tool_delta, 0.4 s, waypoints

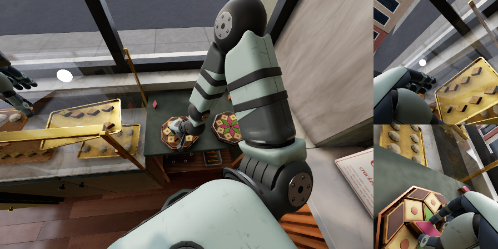R -47 579 300, 2 100 2, -75 0 66, 10, tips 13 23 104, 13 55 105, 5 36 58, -8 35 51. L -352 223 209, 0 100 0, 50 0 -87, 81, tips 13 10 103, 18 -89 104, 3 -89 105, -11 -90 102. Base. Head -30 58. Camera 615, 0 85 53, 100 0 0

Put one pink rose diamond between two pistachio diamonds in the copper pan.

R500500505500500500499t500500500i500500500m500500500r500500500 L500500500 B500500500
